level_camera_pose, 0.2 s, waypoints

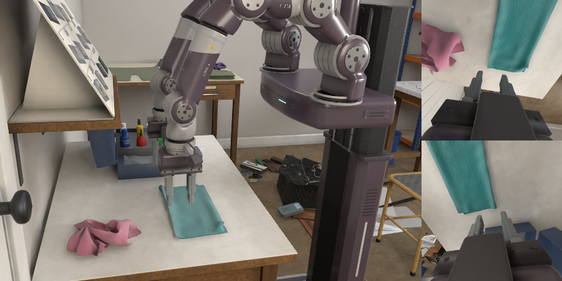R -120 467 1104, -1 100 -1, -97 -1 -24, 40. L -59 469 870, 0 100 0, 97 0 25, 40. Base. Camera 574, 1 35 94, 100 -3 0
R470617526499600499403499476040 L485617468500600500597500525040 B500500500

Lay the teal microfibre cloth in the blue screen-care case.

R471617526499600499402499482041 L485618469500600500598500520040
